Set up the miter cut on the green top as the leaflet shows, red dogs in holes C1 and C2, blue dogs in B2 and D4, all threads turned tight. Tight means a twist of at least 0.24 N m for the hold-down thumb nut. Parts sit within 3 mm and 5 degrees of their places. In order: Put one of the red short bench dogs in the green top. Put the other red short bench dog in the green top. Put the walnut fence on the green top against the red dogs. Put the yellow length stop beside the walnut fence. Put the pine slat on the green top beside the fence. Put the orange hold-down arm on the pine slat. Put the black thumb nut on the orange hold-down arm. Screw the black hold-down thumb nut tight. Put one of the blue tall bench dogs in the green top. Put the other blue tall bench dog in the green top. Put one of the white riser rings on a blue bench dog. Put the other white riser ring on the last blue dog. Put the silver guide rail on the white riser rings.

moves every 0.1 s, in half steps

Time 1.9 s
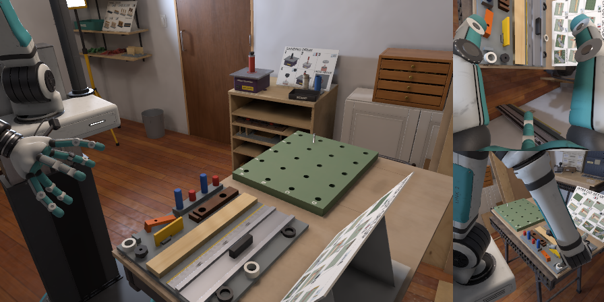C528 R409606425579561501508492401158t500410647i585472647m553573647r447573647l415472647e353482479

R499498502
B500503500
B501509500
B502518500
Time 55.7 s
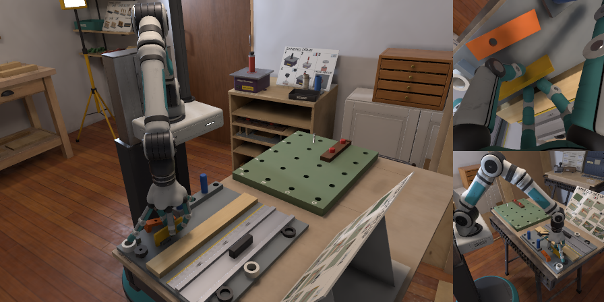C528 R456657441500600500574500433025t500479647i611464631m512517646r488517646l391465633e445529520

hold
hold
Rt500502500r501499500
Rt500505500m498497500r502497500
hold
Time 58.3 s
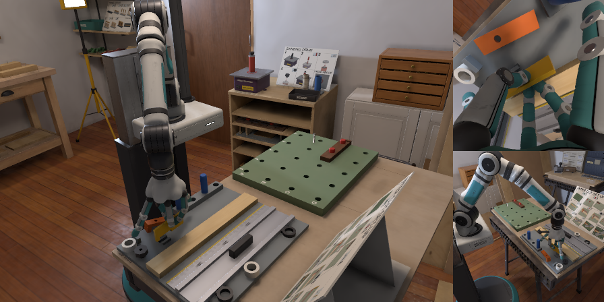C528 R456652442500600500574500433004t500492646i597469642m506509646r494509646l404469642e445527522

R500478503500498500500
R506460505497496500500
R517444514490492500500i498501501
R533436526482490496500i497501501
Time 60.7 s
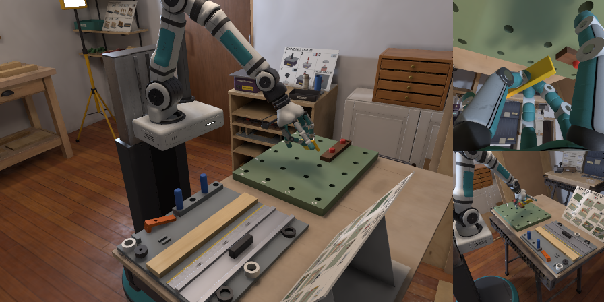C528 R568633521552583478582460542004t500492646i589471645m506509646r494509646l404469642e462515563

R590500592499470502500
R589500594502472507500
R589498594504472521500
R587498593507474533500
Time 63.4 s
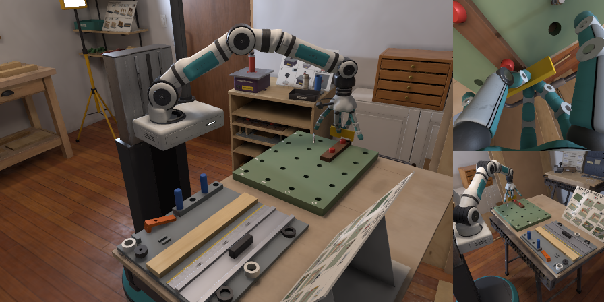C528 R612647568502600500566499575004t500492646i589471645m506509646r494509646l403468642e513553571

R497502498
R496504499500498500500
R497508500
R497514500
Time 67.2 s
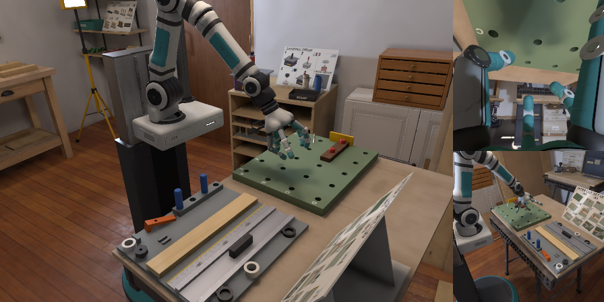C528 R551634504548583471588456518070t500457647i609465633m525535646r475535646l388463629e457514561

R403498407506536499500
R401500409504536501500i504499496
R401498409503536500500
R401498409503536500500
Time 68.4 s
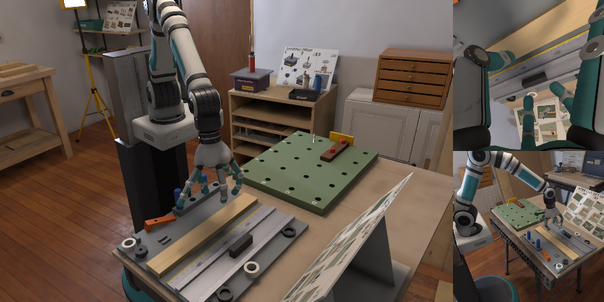C528 R488636447506599487580488442070t500457647i608465633m525535646r475535646l388463629e452519539

R432544438530518514500
R456558462518514509500
R477556484508510506500
R491544495
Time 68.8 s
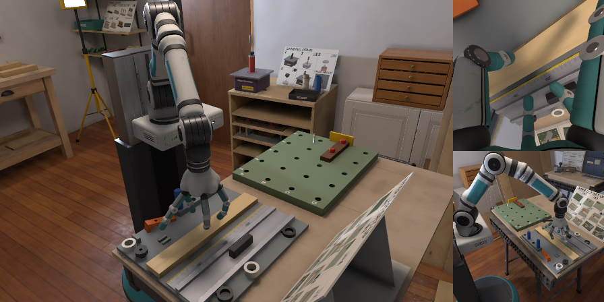C528 R479648440500600500575500434070t500457647i608465633m525535646r475535646l388463629e454529522

R497526500500502500500
hold
hold
hold
hold
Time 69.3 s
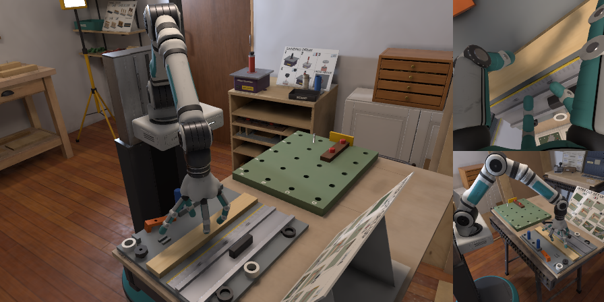C528 R479650439500600500574500433070t500457647i608465633m525535646r475535646l388463629e454530520

hold
hold
R500500503
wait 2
R499500502
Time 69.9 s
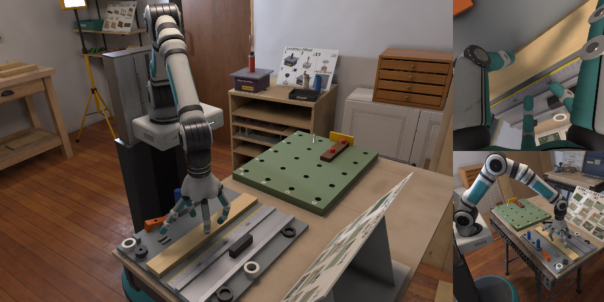C528 R479651440500600500574500433070t500457647i608465633m525535646r475535646l388463629e454530520

R500514503
R500530503
R499538502
R499540502
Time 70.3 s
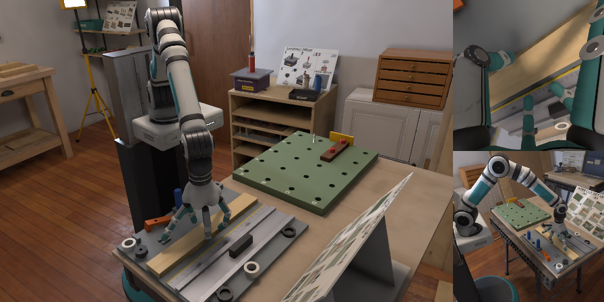C528 R479658440500600500574500433070t500457647i608465633m525535646r475535646l388463629e455533518

R499532502
R499522502
R499510502
hold
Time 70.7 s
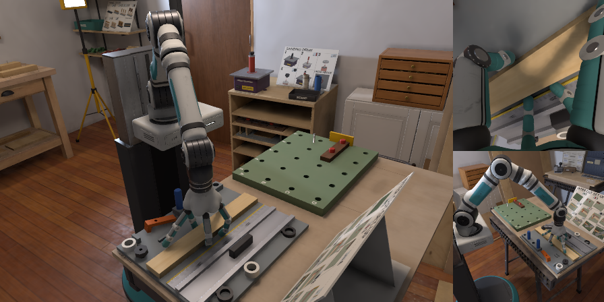C528 R479662440500600500574500433070t500457647i609465633m525535646r475535646l388463629e456535515

Ri503499498
Ri503499497
Rt500502500i504499496m499499500r501499500
Rt500505500m497496500r503496500
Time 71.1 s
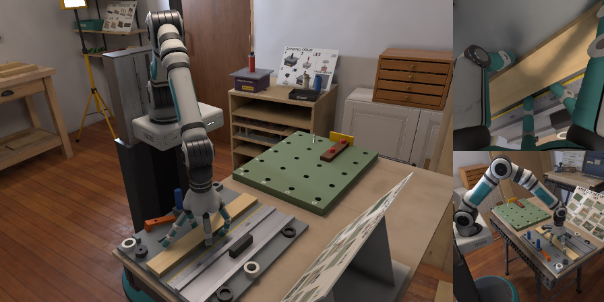C528 R479662440500600500574500433069t500458647i611464630m525535646r475534646l388463629e456535515

Rt500505500
Rt500505500m497496500r503496500
R499498502t500500499m497496500r503496500
Rt500499500m497496500r503496500
Rt500501500m500499500r501500500
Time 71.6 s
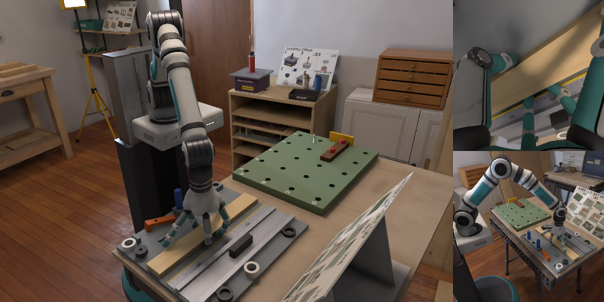C528 R479662440500600500574500433060t500460647i613463629m522530647r478530647l388463629e456535515

Rt500514496i498501502m495493497r505493497l502501502
Rt500526490i495502505m490486493r510485493l505502505
Rt500532484i494502505m485479488r514478488l506502505
Ri494502505m487478489l506502505
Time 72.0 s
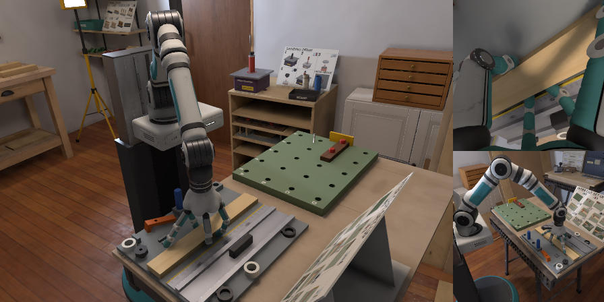C528 R479662440500600500574500433054t500465646i609465632m519530646r481530646l391465633e456535515

R499492502i494502505m488477489r513476488l506502505
R499486502i494502505r512476488l506502505
R499480502i494502505m490476489
R499476502
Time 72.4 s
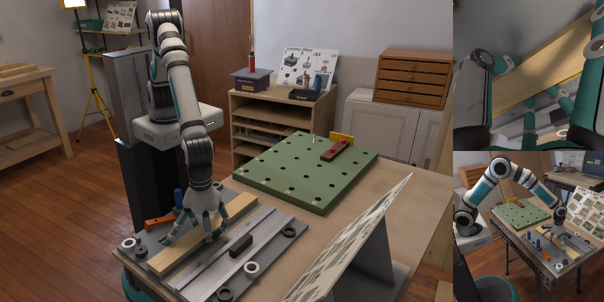C528 R479661440500600500574500433053t500465646i607465634m518529645r482529646l394465635e455534516

R499474502i494502505r511476488l506503505
R499478502
R499486502i494503505m490476489r510475488l506503505
hold
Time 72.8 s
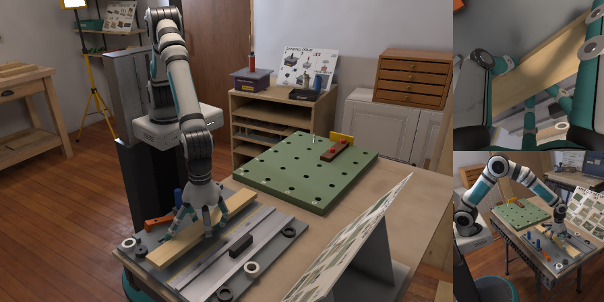C528 R479656440500600500574500433054t500465646i605465636m519529646r482530646l397465637e455532518

R500496500r509474488l504503503
hold
R500494503m491475488r508474488
R505484509l504504503
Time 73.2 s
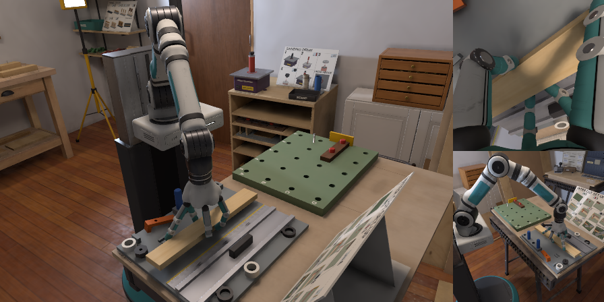C528 R480656440500600500574500433054t500465646i604465637m519529646r482530646l398464638e455532518

R515472520
R534474537r507474489l505504504
R552484554
R568490569t500530485m491475489r506474489l506504504
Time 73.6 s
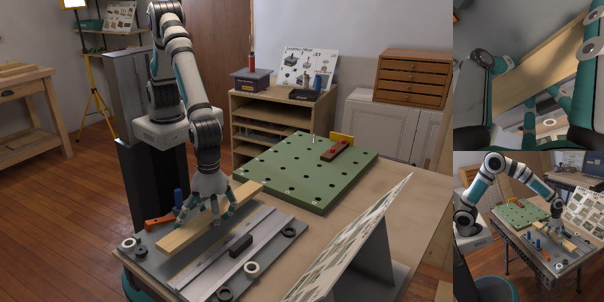C528 R485652446500600500574500433054t500465646i603465637m519529646r482529646l399464638e457528524

R579488581503502500500
R585488586
R588488588m492475489l506505504
R589488591
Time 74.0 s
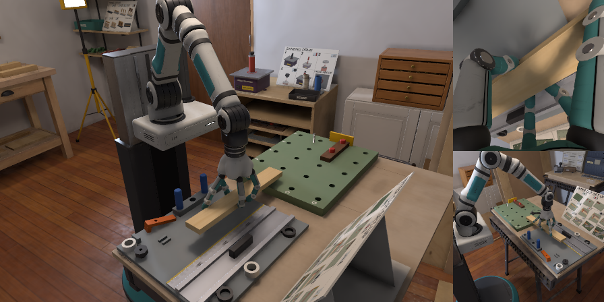C528 R503650463499600500574501432054t500465646i603465637m519529646r482530646l401465639e462524533

R589488591r505473489
R589488591504500498500
R589488591r504473489l506505504
R588488588
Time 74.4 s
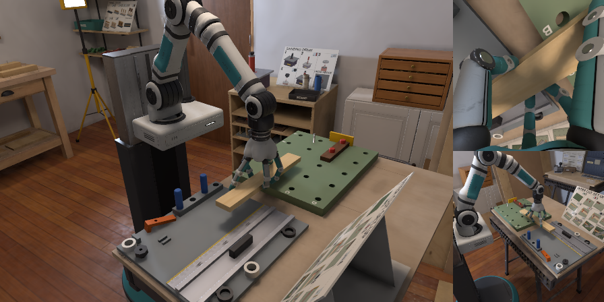C528 R525648485500600501574501432054t500465646i603465638m520529646r482529646l402465640e468523542

R588488588
R588490588
R588488588504500498500m493476489r503473489
R588488588
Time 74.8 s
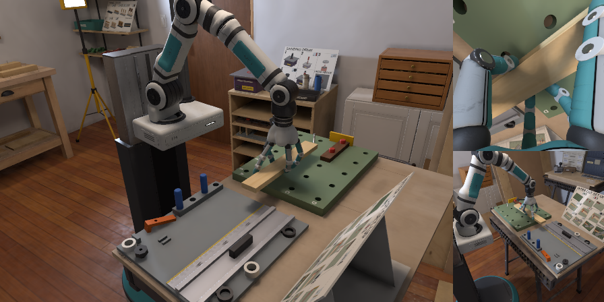C528 R545646505500600502574502432054t500465646i603465638m520529646r482529646l403465640e475523548

R588488588
R582490586t500529485r502472489
R574492577
R560506560502502497500
